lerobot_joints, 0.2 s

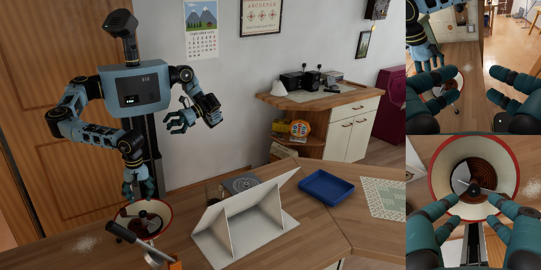R joints 81 25 -87 73 82 -86 149, 554 -121 1134, -1 0 -100, -19 -98 0, 39, tips 19 -28 131, 19 28 131, -19 28 131, -19 -28 131. L joints 10 28 -7 129 -87 79 -136, 378 44 1292, 4 -95 -31, -100 -2 -7, 36, tips 19 26 111, 19 -26 111, -19 -26 111, -19 26 111. Torso joints 932. Base. Camera 1368 -198 1765, -83 34 -45, 40 92 -4
{"right_j1.pos": 80.6, "right_j2.pos": 24.9, "right_j3.pos": -87.3, "right_j4.pos": 72.5, "right_j5.pos": 82.4, "right_j6.pos": -86.4, "right_j7.pos": 148.5, "right_grip.pos": 35, "right_thumb_x.pos": 18.6, "right_thumb_y.pos": -27.6, "right_thumb_z.pos": 131.3, "right_index_x.pos": 18.6, "right_index_y.pos": 28.0, "right_index_z.pos": 131.5, "right_middle_x.pos": -18.6, "right_middle_y.pos": 28.1, "right_middle_z.pos": 131.4, "right_ring_x.pos": -18.6, "right_ring_y.pos": -28.0, "right_ring_z.pos": 131.5, "left_j1.pos": 10.0, "left_j2.pos": 27.9, "left_j3.pos": -7.4, "left_j4.pos": 129.1, "left_j5.pos": -86.6, "left_j6.pos": 78.7, "left_j7.pos": -136.1, "left_grip.pos": 32, "left_thumb_x.pos": 18.6, "left_thumb_y.pos": 26.1, "left_thumb_z.pos": 110.8, "left_index_x.pos": 18.6, "left_index_y.pos": -26.0, "left_index_z.pos": 110.9, "left_middle_x.pos": -18.6, "left_middle_y.pos": -26.0, "left_middle_z.pos": 110.9, "left_ring_x.pos": -18.6, "left_ring_y.pos": 26.0, "left_ring_z.pos": 110.9, "t1.pos": 932.3, "forward.pos": 0.0, "left.pos": 0.0, "turn_left.pos": 0.0}

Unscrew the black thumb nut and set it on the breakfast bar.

{"right_j1.pos": 79.8, "right_j2.pos": 24.7, "right_j3.pos": -87.7, "right_j4.pos": 71.9, "right_j5.pos": 81.8, "right_j6.pos": -85.3, "right_j7.pos": 148.3, "right_grip.pos": 27, "right_thumb_x.pos": 18.6, "right_thumb_y.pos": -21.6, "right_thumb_z.pos": 130.3, "right_index_x.pos": 18.6, "right_index_y.pos": 21.0, "right_index_z.pos": 129.5, "right_middle_x.pos": -18.6, "right_middle_y.pos": 21.1, "right_middle_z.pos": 129.4, "right_ring_x.pos": -18.6, "right_ring_y.pos": -21.0, "right_ring_z.pos": 129.5, "left_j1.pos": 8.2, "left_j2.pos": 28.6, "left_j3.pos": -12.7, "left_j4.pos": 129.6, "left_j5.pos": -93.8, "left_j6.pos": 78.7, "left_j7.pos": -136.1, "left_grip.pos": 29, "left_thumb_x.pos": 18.6, "left_thumb_y.pos": 24.1, "left_thumb_z.pos": 109.8, "left_index_x.pos": 18.6, "left_index_y.pos": -24.0, "left_index_z.pos": 109.9, "left_middle_x.pos": -18.6, "left_middle_y.pos": -24.0, "left_middle_z.pos": 109.9, "left_ring_x.pos": -18.6, "left_ring_y.pos": 24.0, "left_ring_z.pos": 109.9, "t1.pos": 934.5, "forward.pos": -0.1, "left.pos": 0.1, "turn_left.pos": 0.0}
